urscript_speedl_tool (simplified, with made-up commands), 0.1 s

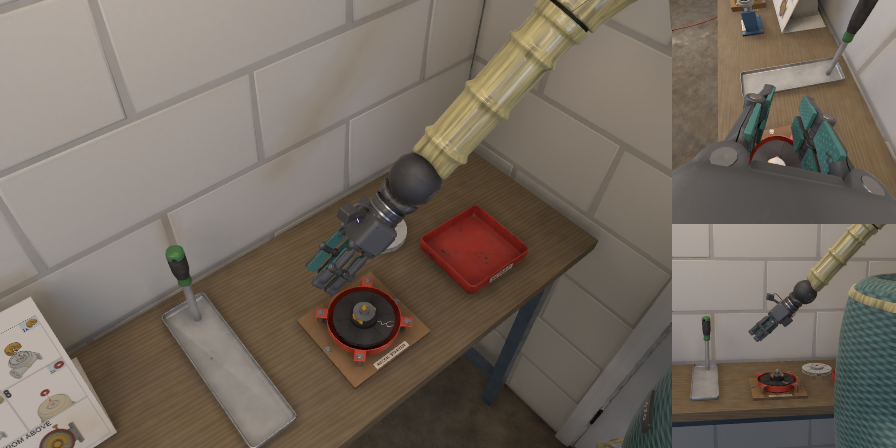R -21 830 604, -65 68 -33, -25 22 94, 34. Base. Camera 1042, 0 76 65, 100 0 0

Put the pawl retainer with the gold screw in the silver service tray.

speedl(in_tool([-0.179, 0.019, -0.039, 0.27, 0.06, -0.65]), a=5)
rq_move(177)
set_base([0.000, 0.000, 0.00])
